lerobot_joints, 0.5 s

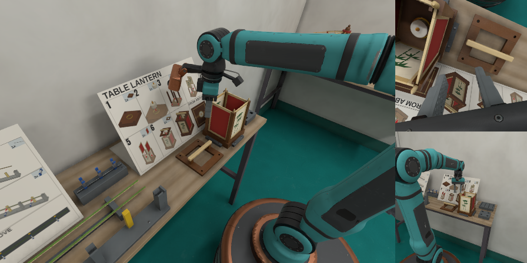R joints -11 -15 115 0 80 -32, 490 82 953, 0 0 -100, -68 74 0, 42. Base. Camera 82 524 1372, 54 -53 -66, -66 -75 6
{"j1.pos": -10.7, "j2.pos": -15.4, "j3.pos": 115.1, "j4.pos": 0.1, "j5.pos": 79.9, "j6.pos": -31.9, "grip.pos": 38, "forward.pos": 0.0, "left.pos": 0.0, "turn_left.pos": 0.0}

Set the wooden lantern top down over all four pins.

{"j1.pos": -19.7, "j2.pos": -15.5, "j3.pos": 124.1, "j4.pos": 0.0, "j5.pos": 71.3, "j6.pos": -69.7, "grip.pos": 38, "forward.pos": 0.0, "left.pos": 0.1, "turn_left.pos": 0.0}
